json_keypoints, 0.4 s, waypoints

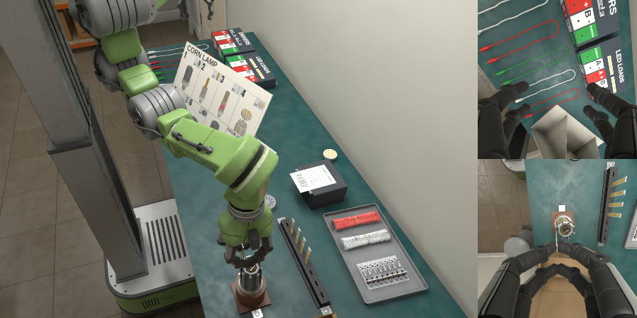R 216 -591 1026, 0 0 -100, 100 -1 0, 0, tips 18 -6 146, 18 6 146, -18 5 146, -18 -5 146. L 370 436 1039, 8 -7 -99, 92 -39 10, 80, tips 18 48 147, 18 -48 147, -18 -48 147, -18 48 147. Base. Camera 100 -925 1656, 21 66 -72, 95 -31 -1
{"right": {"points": [216.2, -591.9, 1145.5, 206.2, -591.3, 1025.5, 226.2, -591.4, 1025.5], "thumb": [18.4, -6.5, 145.6], "index": [18.4, 6.0, 145.6], "middle": [-18.4, 5.1, 146.2], "ring": [-18.4, -5.0, 146.1]}, "left": {"points": [361.1, 444.0, 1158.7, 416.1, 417.0, 1044.1, 324.3, 455.5, 1034.6], "thumb": [18.4, 48.3, 147.0], "index": [18.4, -47.6, 146.9], "middle": [-18.4, -47.6, 146.9], "ring": [-18.4, 47.6, 146.9]}, "base": [0.0, 0.0, 0.000]}

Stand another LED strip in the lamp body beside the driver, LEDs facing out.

{"right": {"points": [217.4, -589.7, 1109.6, 207.2, -589.1, 989.6, 227.2, -589.1, 989.6], "thumb": [18.4, 8.0, 138.0], "index": [18.4, -15.4, 133.2], "middle": [-18.4, -18.8, 132.9], "ring": [-18.4, 18.8, 132.9]}, "left": {"points": [360.7, 444.4, 1158.7, 415.8, 417.3, 1044.0, 323.8, 455.9, 1034.5], "thumb": [18.4, 48.5, 147.0], "index": [18.4, -48.4, 146.9], "middle": [-18.4, -48.4, 146.9], "ring": [-18.4, 48.4, 146.9]}, "base": [0.1, -0.1, 0.000]}
